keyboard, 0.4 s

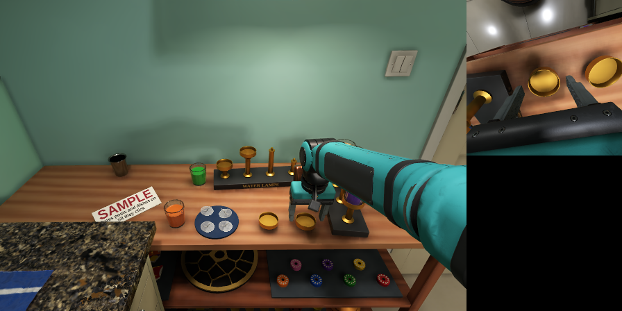R 207 566 568, 0 100 9, -100 0 0, 79. Base. Camera 609, -1 53 85, 100 2 0

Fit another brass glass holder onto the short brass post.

> f14 w1
